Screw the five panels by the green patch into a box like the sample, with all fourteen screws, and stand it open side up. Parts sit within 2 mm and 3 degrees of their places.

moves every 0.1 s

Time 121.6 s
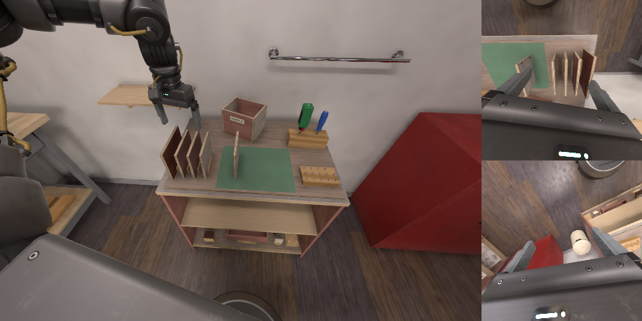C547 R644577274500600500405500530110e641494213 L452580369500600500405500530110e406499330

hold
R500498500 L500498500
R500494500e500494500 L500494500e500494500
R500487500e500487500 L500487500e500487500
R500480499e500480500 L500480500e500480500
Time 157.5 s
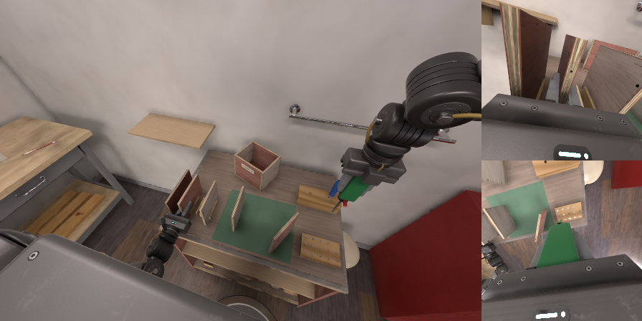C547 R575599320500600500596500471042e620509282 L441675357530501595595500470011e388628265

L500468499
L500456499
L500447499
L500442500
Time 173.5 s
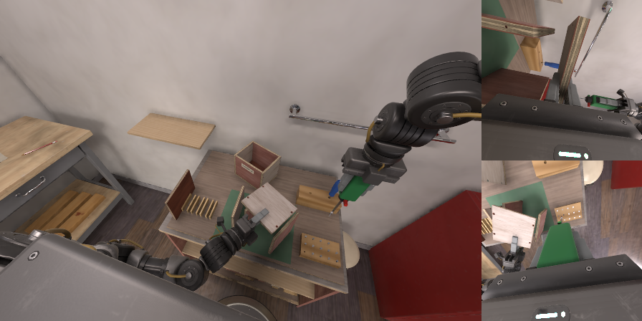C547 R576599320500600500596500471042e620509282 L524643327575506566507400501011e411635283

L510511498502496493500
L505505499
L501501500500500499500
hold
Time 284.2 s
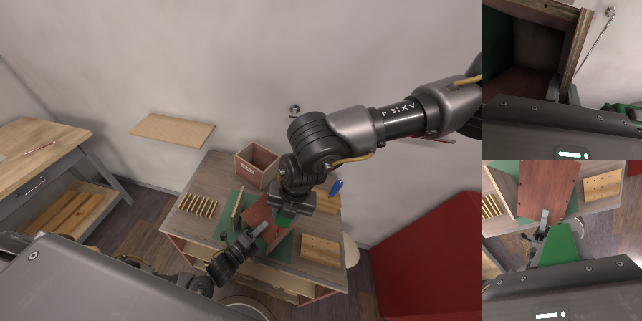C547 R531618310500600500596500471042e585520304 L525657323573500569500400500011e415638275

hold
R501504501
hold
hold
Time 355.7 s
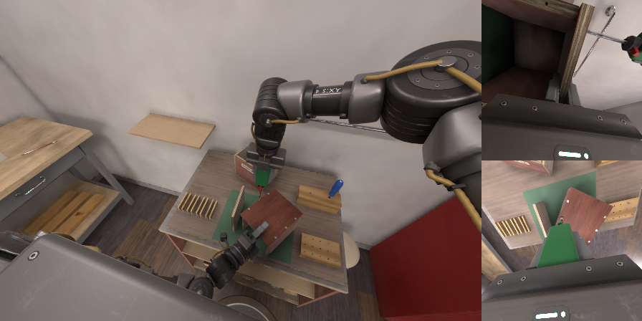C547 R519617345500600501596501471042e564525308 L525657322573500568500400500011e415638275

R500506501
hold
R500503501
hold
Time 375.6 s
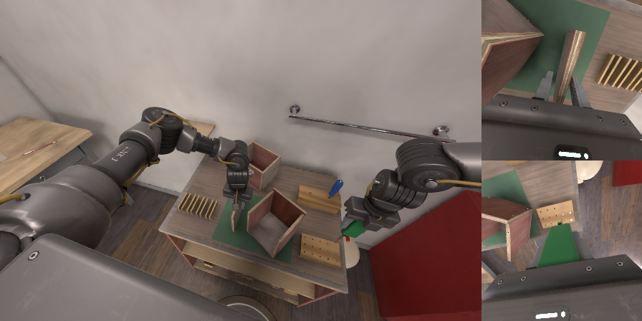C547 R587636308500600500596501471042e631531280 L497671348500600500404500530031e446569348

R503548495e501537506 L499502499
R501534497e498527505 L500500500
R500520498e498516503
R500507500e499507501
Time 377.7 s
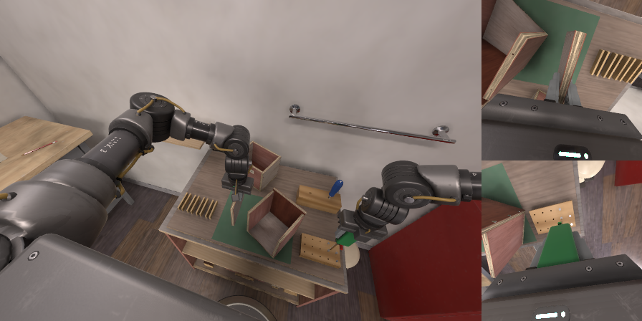C547 R588649307500600501596501471042e631543282 L497655348500600500405500530011e443559350

R499503500 L499493500502505497500
R499505501 L500487501503509494500
R500507501e501511499 L500483501503513492500e480487501
R500508500e502515499 L500480500505516491500
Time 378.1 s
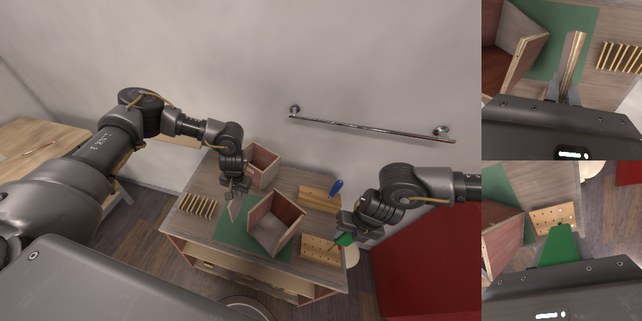C547 R588651307500600501596501471042e631546282 L498650348509600504410507543011e437556350

R500506499e504512497 L500479500506517491500
R500506499e502509498 L501480499506517491500
L502482499507516492500
R501502500 L502483499508516492500
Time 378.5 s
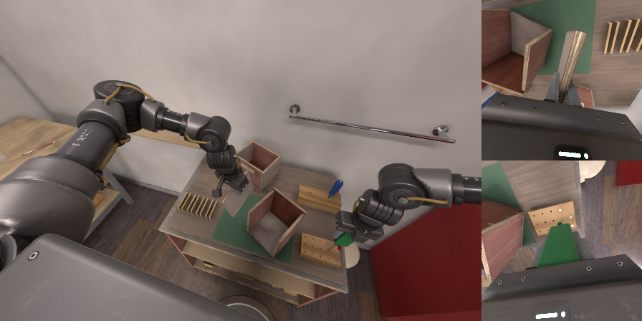C547 R588652308500600501596500471042e632548282 L498642348523597510424511564011e428552350

R501498500 L503484499508516491500
R500488500 L503485499508517491500
R499475500 L503485498509516492500
R498459500 L503486496510515493500
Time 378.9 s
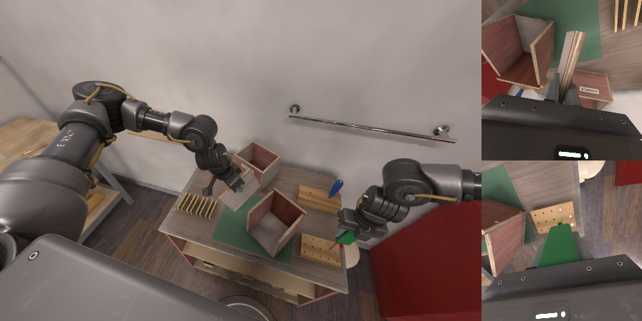C547 R588646307499600501596501471042e632545281 L499636347536592514442510581011e417551348

R498449501 L503486496511515492500
R497443503e500458493 L503488495511515492500
R496441507e495452494 L503489496512515493500
R493440510e489450496 L504490495512515493500
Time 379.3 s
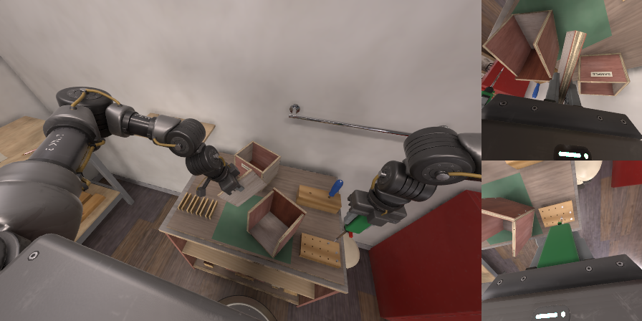C547 R587623309500600501596501471042e633530278 L501632346549585520461501592011e409553346

R491442513e487454496 L505490495513514493500
R489446517e484462499 L505491495513513493500
R488452519e483469501 L506492494514512494500
R489464517e485477503 L506493494516511494500
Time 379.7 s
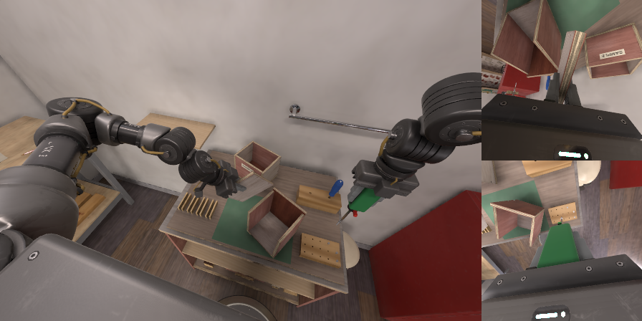C547 R582603316500600501596501471042e627513278 L503628344560576525478485596011e402558342

R492478512 L507494493517510494500
R496490506 L507495493517509494500
R499496502 L509495493518508494500
L509496492518507495500
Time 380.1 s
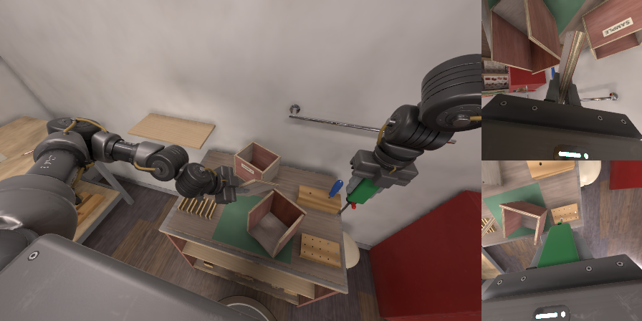C547 R581599318500600501596501471042e624510278 L506626341569563534488463592011e396568338

L509498491519506496500e490539483
R500499499 L509499491520506497500e492545479
L508500491520505497500e493552473
L509501491520504497500
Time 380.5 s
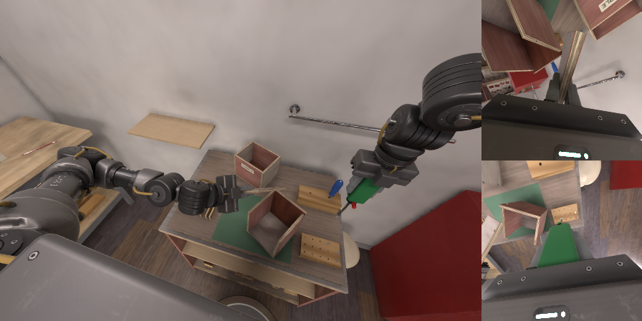C547 R581599318500600501596501471042e624510278 L510626338575550544492441580011e393585330

L510503491520503498500
L511504491521503499500
L511505491521502499500
L512507490521501499500
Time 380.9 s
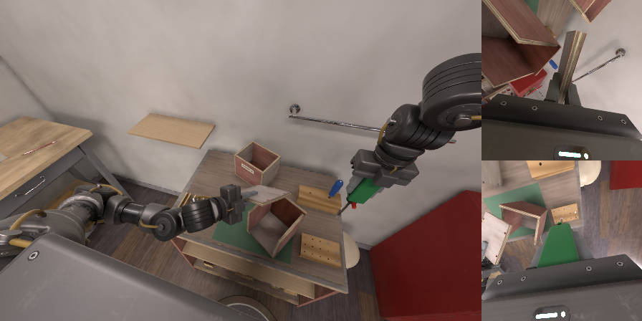C547 R581599318500600501596501471042e624510278 L514628334577536553495421561011e396608315

L512508489521500500500
L513509489522500501500e521538464
L514511489522499501500e521531468
L515513489521499501500
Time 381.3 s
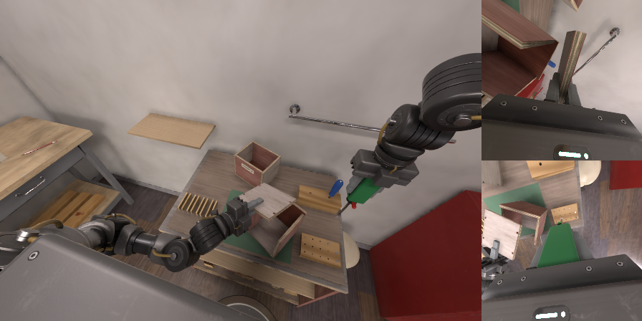C547 R581599318500600501596501471042e624510278 L519633330576519562495406535011e403624300

L516515488520498502500
L516517487520497503500
L516518487519497503500
L514517489516497503500
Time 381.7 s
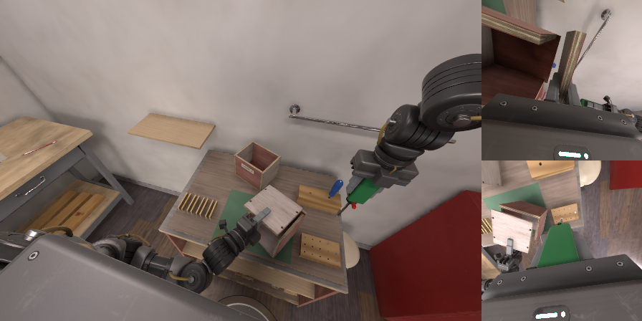C547 R581599318500600501596501471042e624510278 L525640326573505568498400509011e413633289

L511513492512498502500
L507508495507499501500
hold
hold
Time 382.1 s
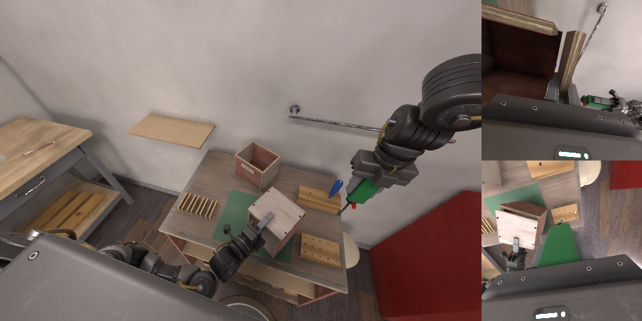C547 R581599318500600501596501471042e624510278 L528643324572500569500400500011e418636285

hold
L500501500
L501503501
L501506501501501500500
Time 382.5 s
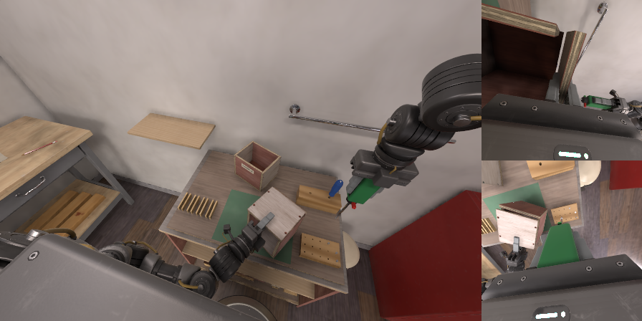C547 R581599318500600501596501471042e624510278 L528644324572500569500400500011e418636285

L501508501
L501509501
L501508501
L500507501
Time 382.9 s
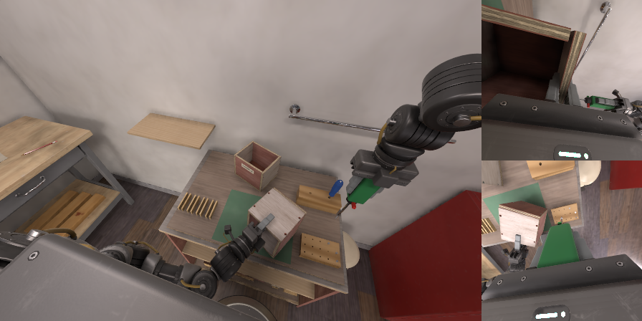C547 R581599318500600501596501471042e624510278 L529648325573500569500400500011e418636285

L500505500
hold
hold
hold
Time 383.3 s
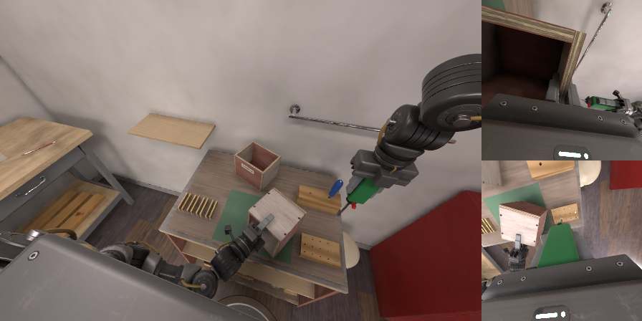C547 R581599318500600501596501471042e624510278 L529648325573500569500400500011e419636285

hold
L500500499
hold
L500499499
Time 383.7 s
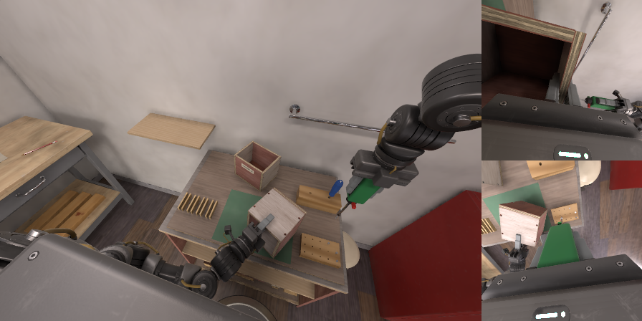C547 R581599318500600501596501471042e624510278 L529648325573500569500400500011e418636284

hold
hold
hold
L500500499
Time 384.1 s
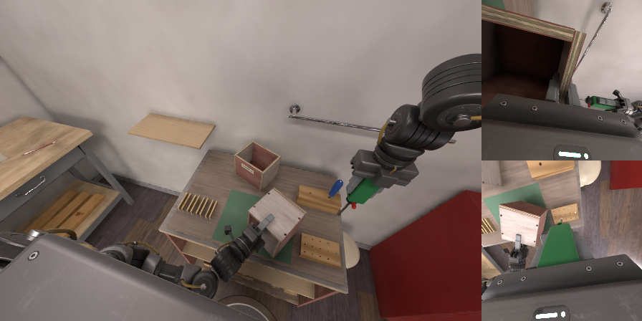C547 R581599318500600501596501471042e624510278 L529648325573500569500400500011e418636284

L500501500
hold
L500501500
hold
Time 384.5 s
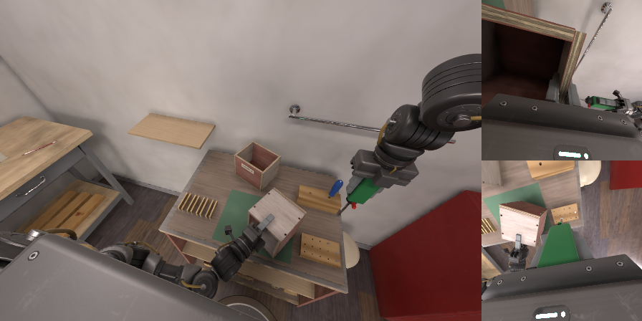C547 R581599318500600501596501471042e624510279 L529648325573500569500400500011e419637285

hold
R492499502
R482499504
R467499508
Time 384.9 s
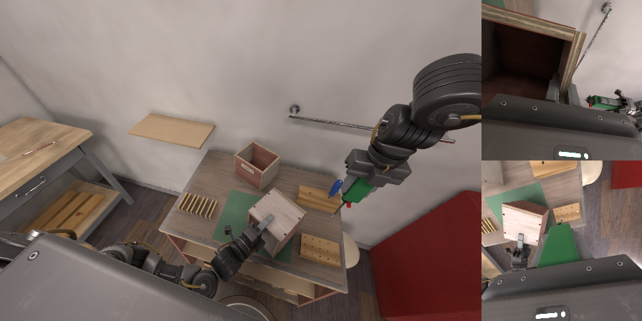C547 R576599320500600501596501471042e621510281 L529648325573500569500400500011e418637285

R454499511
R445499512e459497528
R443500512e454498528
R443501513e452499526
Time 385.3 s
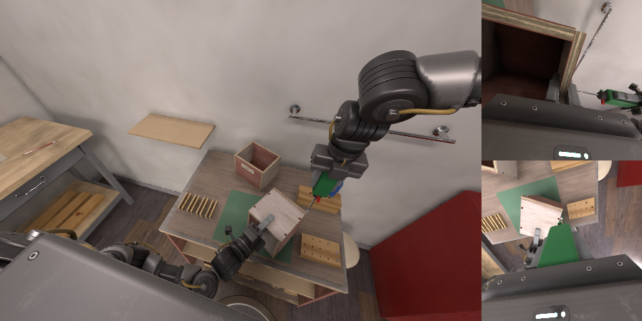C547 R555600324500600501596500471042e606509291 L529648325573500569500400500011e419637284

R443501513e451502524
R442502513e449504521
R442503513e447505519
R443505513e446507516
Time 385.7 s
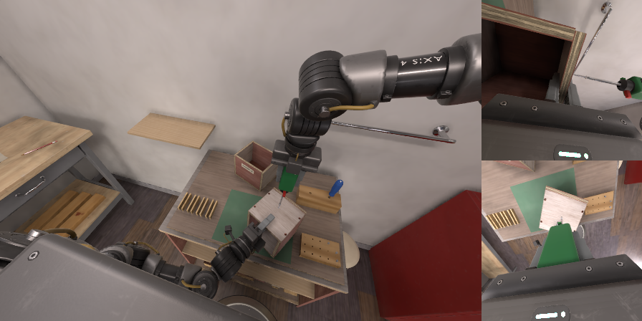C547 R531601330500600500596500471042e585511300 L529648325573500569500400500011e419637284

R445505512e448507512
R454505510e456507508
R466504508e467506505
R482502505e481505503
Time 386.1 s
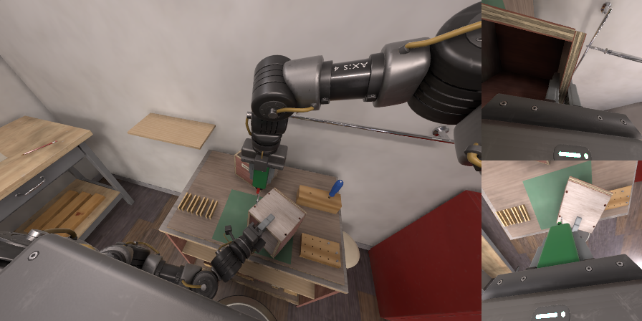C547 R514603334500600501596500471042e567514304 L529648325573500569500400500011e419637284

R493501502e493500500
Re499500500
hold
hold
